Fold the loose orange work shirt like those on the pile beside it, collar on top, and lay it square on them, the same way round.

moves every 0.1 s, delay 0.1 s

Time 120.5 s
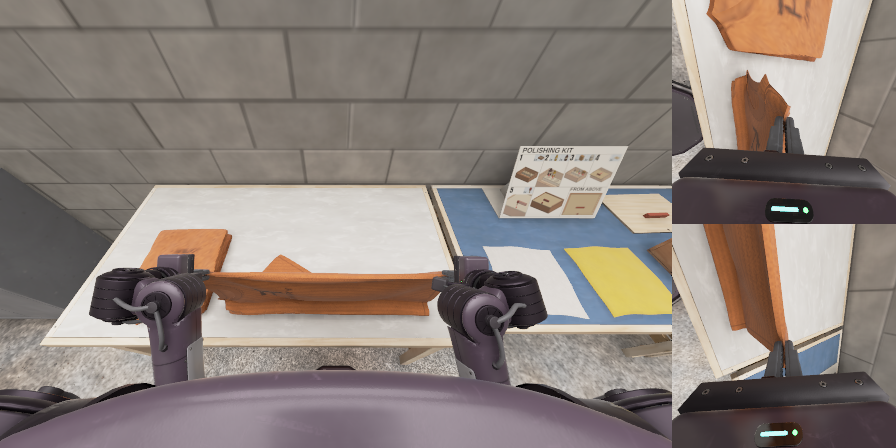C552 R569631309501584555501445584003e566621211 L416631311501585553501447585003e443623218 E500552

R500502501497500500500e516498502 L500502501497500500500e485500500
R500506501497500500500e506500503 L499506501497500500500e489500501
R500508501496500500500e501501503 L499508501496500500500e492500502
R500509502496500500500e497501502 L500509501496500500500e494500502
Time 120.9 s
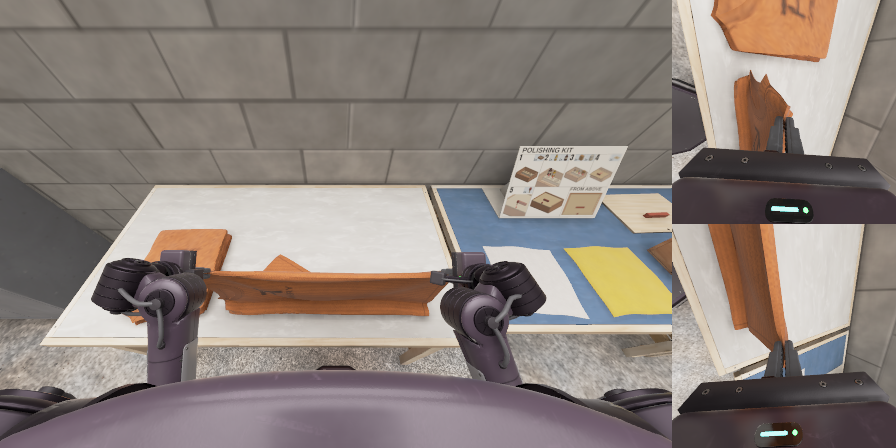C552 R569633310501587549501450587003e570620212 L416633312501587549501451587003e437623218 E500552

R500510502496500500500e495502503 L500510501496500500500
R500510503497500500500e498502506 L500511503496500500500
R500511505497500500500e501502510 L500511505497500500500
R500511508496500500500e502503513 L500511508497500500500
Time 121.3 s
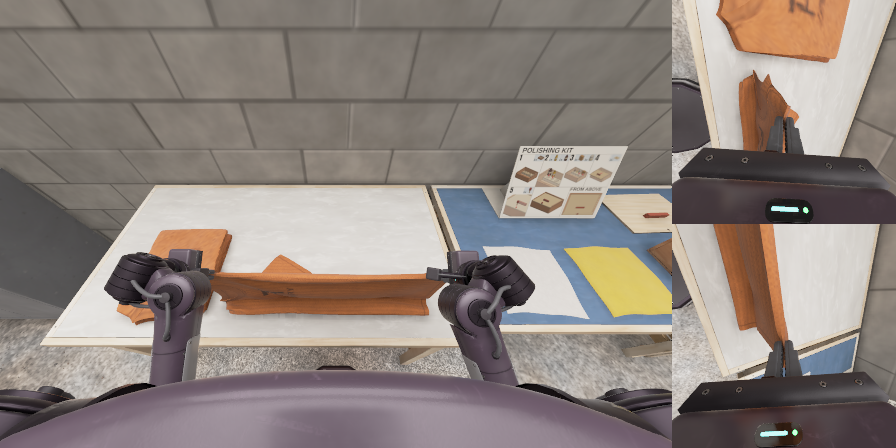C552 R568638312501590544501456590003e570621214 L416638314501591542501458591003e435623220 E500552

R501511511496500500500e501503515 L500511511496500500500
R501512512496500500500 L500512513496500500500
R500512513496500500500 L500512513496500500500
R500512513496500500500 L500512513496500500500
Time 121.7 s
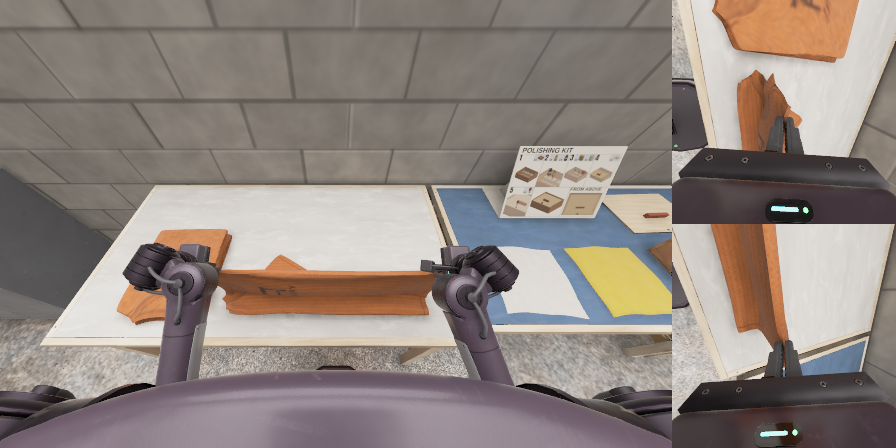C552 R569643317501592538501462592003e570622221 L416643319501593537501463593003e433624226 E500552

R500511513497500500500 L500511512497500500500
R500511513497500500500 L500511512497500500500
R500511513496500500500 L500511513496500500500
R500511513496500500500 L500511513496500500500
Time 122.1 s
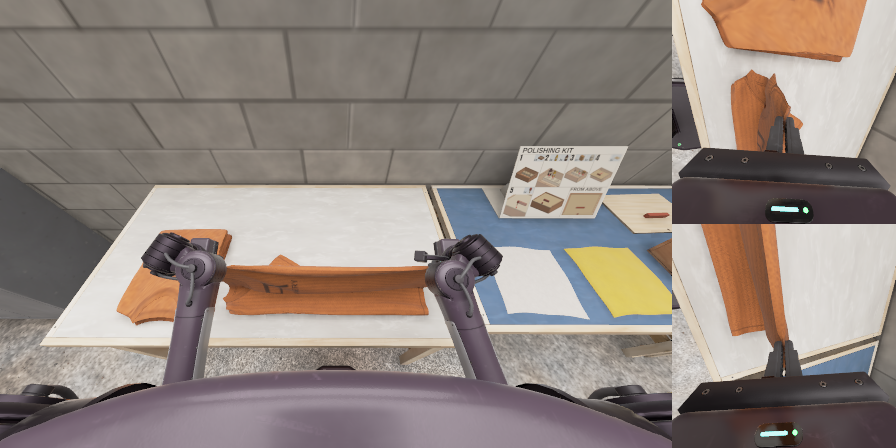C552 R569649323501595532501467595003e568623229 L416649325501595531501469595003e433624233 E500552

R500511513496500500500 L500511513496500500500
R501511513496500500500 L500511513496500500500
R501511514497500500500 L500511514497500500500
R500511514497500500500 L501511514497500500500
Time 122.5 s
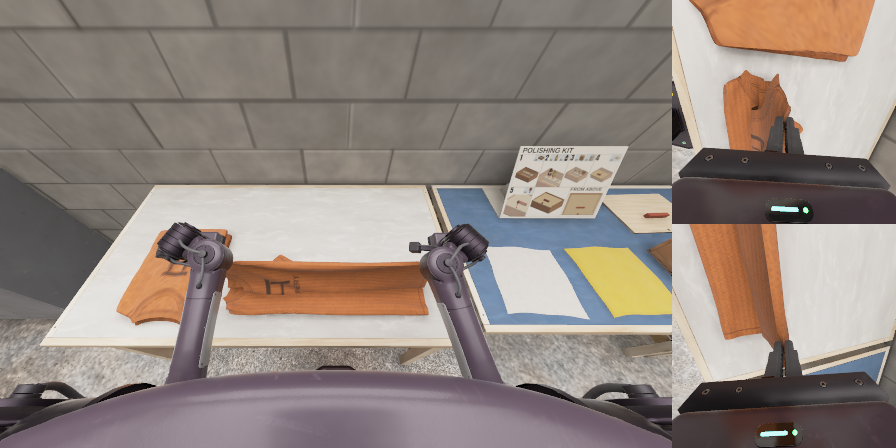C552 R569654329501596526501474596003e565624236 L416654331501597525501475597003e433624241 E500552

R500511514496500500500 L500511513496500501500
R501511514496500500500 L500512513496500501500
R500512514496500500500 L500512514496500500500
R500512514496500500500 L500512514496500500500
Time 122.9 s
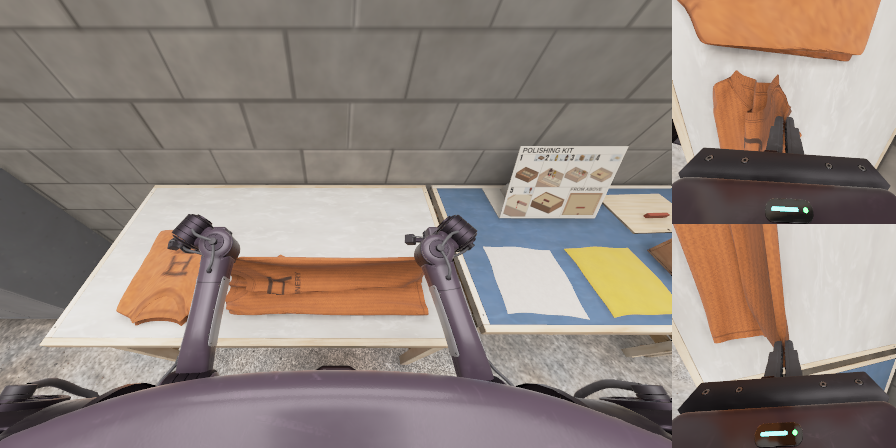C552 R569661337501598519501481598003e562623245 L417661338500598518501482598003e435623249 E500552

R500512514496500500500 L500512514496500500500
R500512514497500500500 L501512514496500500500
R501512514497500500500 L500512514497500500500
R501512514496500500500 L500512513497500500500
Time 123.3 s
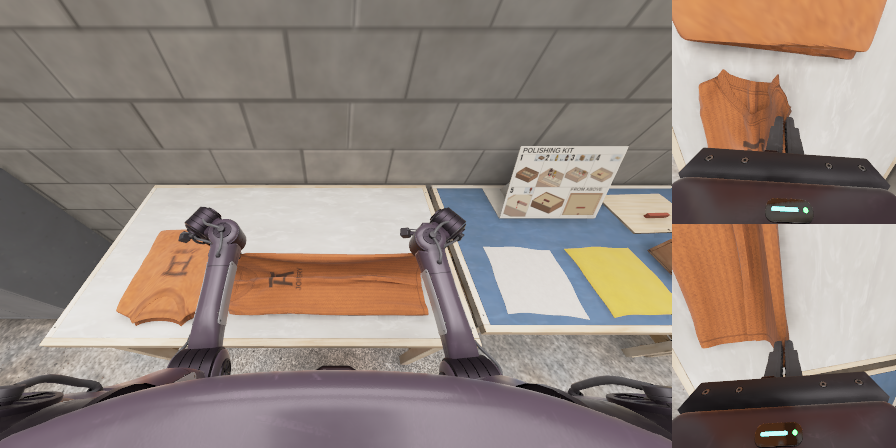C552 R569666343500599514501486599003e558622253 L417666344500599513501487599003e437620258 E500552

R501512514496500500500 L501512513496500500500
R500511513497500500500 L500512513496500500500
R500511513497500500500 L500511513497500501500
R501511512496500500500e492488526 L500511512497500501500
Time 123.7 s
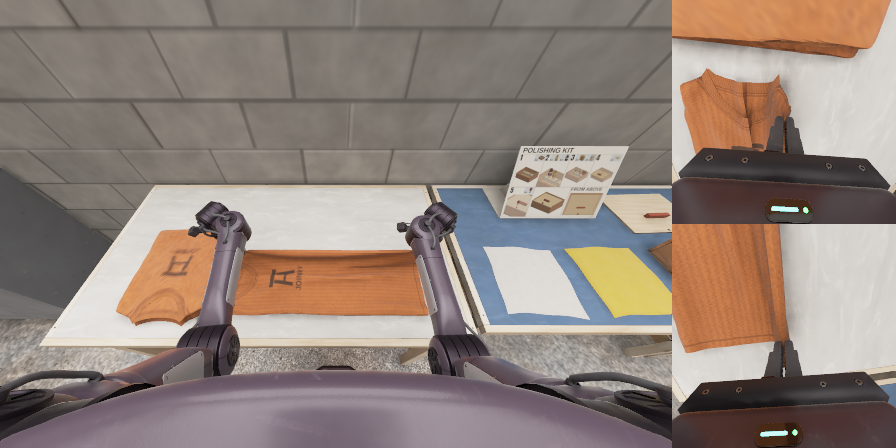C552 R569672350500600507501493600003e555618262 L417673351500600506501494600003e440617266 E500552

R500511512496500499500 L500511512496500500500
R500511512497500499500 L500511512496500500500
R500511512497500500500 L500511512497500500500
R500510511497500500500 L500510511497500500500
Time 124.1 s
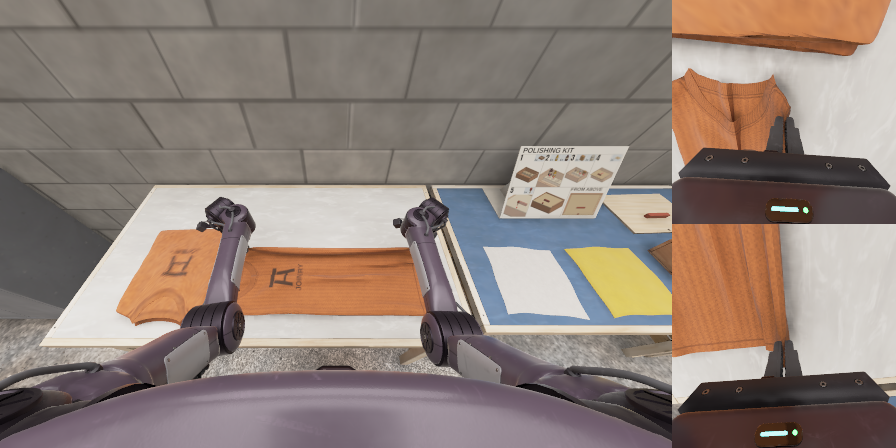C552 R569677355501600502501498600003e552613271 L417678357500600500501499600003e441611276 E500552

R501509511497500500500 L501509511497500500500
R501509511497500500500 L500509510497500500500
R500509510497500500500 L500509510497500500500
R500509510497500500500 L500509510497500501500
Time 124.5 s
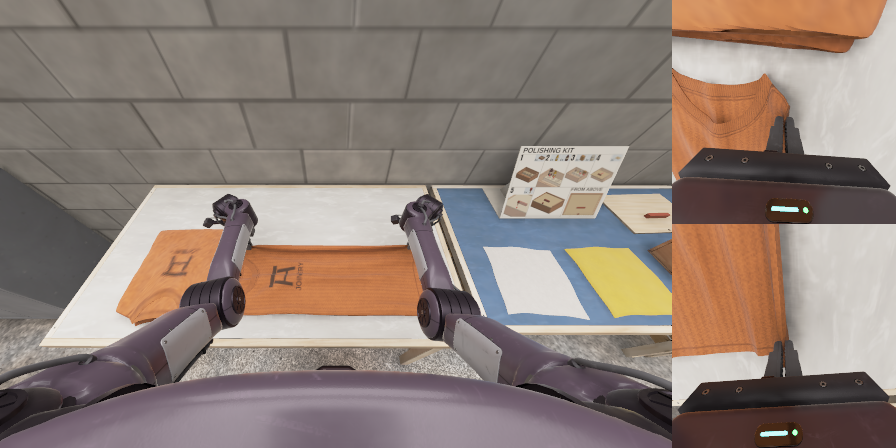C552 R570682361500600497501503600003e552607280 L417683362500600495501505600003e440603285 E500552

R501508510497500500500 L500508510498500501500
R501507509497500500500 L500506513498501501500e481466525
R500506507498500500500 L501505508498500500500e477465523
R499502503499500500500 L499503498498499499500e483476512
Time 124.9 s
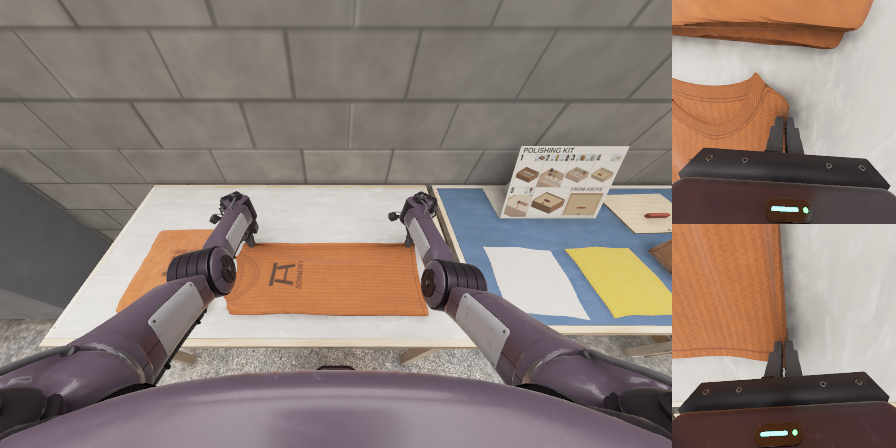C552 R570687366500600491501509600003e555596290 L417688368499599490502510599003e434590295 E500552

L500499494
hold
hold
hold
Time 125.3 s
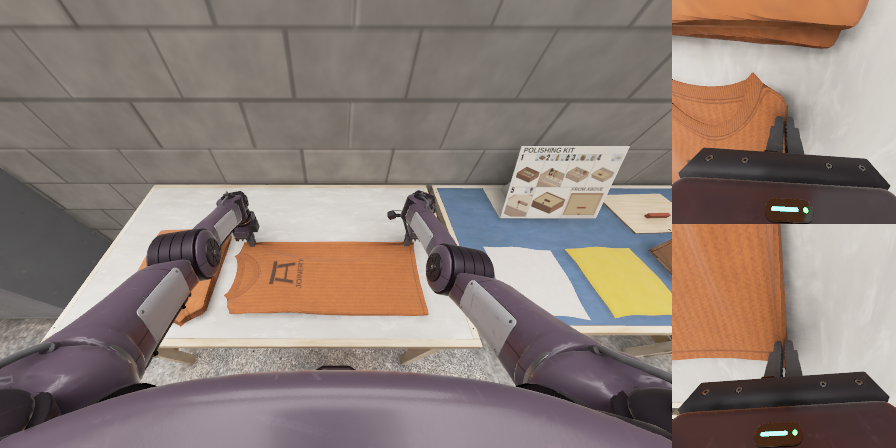C552 R570687367500600491501509600003e555594292 L417688368500599489501511599003e432587296 E500552

hold
hold
R500496495
R501496494
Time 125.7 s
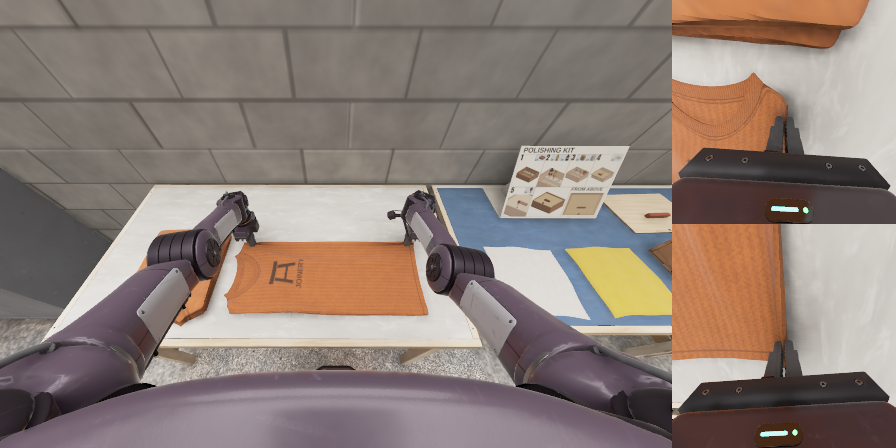C552 R570687366500600491501509600003e555595291 L417688368500599489501511599003e432587296 E500552

hold
hold
R500498497
R500498497500500500513 L501497495500500500513
hold
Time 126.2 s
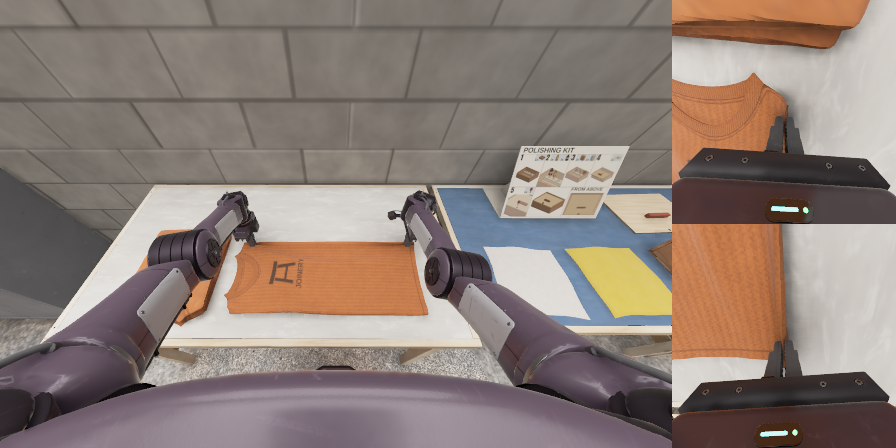C552 R570687366500600491501509600003e555596290 L417688368500599489501511599003e432587296 E500552

R500497497500500500530 L500496495500500500530e499505496
R500496497 L500495495e500510493
R500496497500500500536 L501495494500500500536
R500496496 L502495495
